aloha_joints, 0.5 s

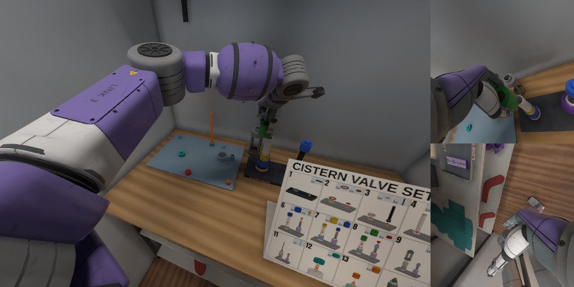R joints -22 30 -10 104 -100 42 -117, 140 -107 677, 11 99 -12, 17 -14 -97, 96, tips 15 -12 123, 21 106 124, 4 106 125, -13 107 122. L joints 130 28 -104 80 67 -82 87, 645 158 1064, 0 0 -100, -84 -55 0, 45, tips 15 -16 125, 24 -76 125, 6 -76 125, -11 -43 56. Torso joints 443. Base. Head 35 37. Camera 153 50 1340, 65 45 -61, 57 -82 0
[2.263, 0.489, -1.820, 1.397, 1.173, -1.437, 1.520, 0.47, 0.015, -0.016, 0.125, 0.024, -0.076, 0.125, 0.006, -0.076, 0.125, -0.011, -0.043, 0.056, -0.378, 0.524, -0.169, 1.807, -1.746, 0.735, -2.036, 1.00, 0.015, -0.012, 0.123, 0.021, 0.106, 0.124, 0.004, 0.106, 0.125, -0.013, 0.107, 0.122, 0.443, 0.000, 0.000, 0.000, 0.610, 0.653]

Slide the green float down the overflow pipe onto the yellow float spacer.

[2.226, 0.547, -1.783, 1.460, 1.129, -1.338, 1.613, 0.31, 0.015, -0.027, 0.123, 0.024, -0.070, 0.125, 0.006, -0.071, 0.124, -0.011, -0.043, 0.056, -0.378, 0.524, -0.169, 1.806, -1.746, 0.735, -2.036, 1.00, 0.015, -0.012, 0.123, 0.021, 0.106, 0.124, 0.004, 0.106, 0.125, -0.013, 0.107, 0.122, 0.443, 0.000, 0.000, 0.000, 0.609, 0.653]
